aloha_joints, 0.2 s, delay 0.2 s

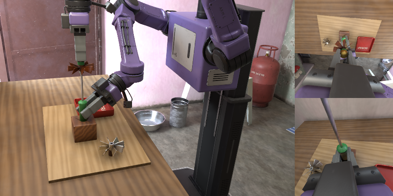R joints 113 -16 59 84 30 65 -88, 548 205 98, 82 28 -50, 33 -94 0, 21. L joints 154 7 14 77 17 -96 37, 548 206 280, 0 0 -100, -9 -100 0, 24. Torso joints 656. Base. Camera 633 1028 521, -31 -86 -41, -95 31 5
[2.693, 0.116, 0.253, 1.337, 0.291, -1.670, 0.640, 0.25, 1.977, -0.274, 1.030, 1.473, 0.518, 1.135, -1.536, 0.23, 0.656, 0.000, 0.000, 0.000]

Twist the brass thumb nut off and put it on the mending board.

[2.721, -0.064, 0.043, 1.342, 0.537, -1.644, 1.490, 0.00, 1.974, -0.275, 1.028, 1.471, 0.517, 1.135, -1.534, 0.00, 0.657, 0.000, 0.000, 0.000]
